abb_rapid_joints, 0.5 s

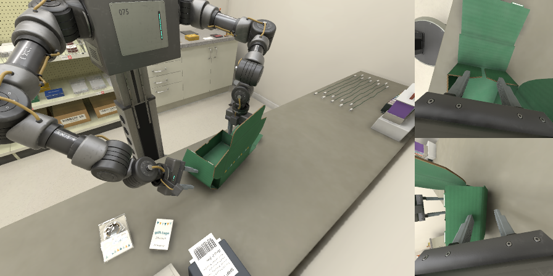R joints 73 39 -110 84 -16 16 -59, 576 -142 78, 17 74 -65, 35 -66 -66, 47. L joints 82 21 -104 90 -72 -10 74, 532 162 86, 5 0 -100, 99 10 5, 61. Torso joints 870. Camera 883 -397 630, -52 54 -66, 69 72 4
T_ROB_R: MoveAbsJ [73.3,38.5,-110.0,84.5,-16.1,16.2,-58.6], vmax, fine, tool0;
T_ROB_R: g_MoveTo 47.0;
T_ROB_L: MoveAbsJ [82.4,21.2,-103.9,89.9,-71.9,-9.6,73.9], vmax, fine, tool0;
T_ROB_L: g_MoveTo 60.9;
Set_torso [870.0];

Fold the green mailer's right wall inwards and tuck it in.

T_ROB_R: MoveAbsJ [74.2,34.1,-108.8,88.7,-16.9,3.4,-57.2], vmax, fine, tool0;
T_ROB_R: g_MoveTo 63.8;
T_ROB_L: MoveAbsJ [81.3,20.8,-104.6,88.7,-71.0,-10.2,73.1], vmax, fine, tool0;
T_ROB_L: g_MoveTo 62.5;
Set_torso [869.0];
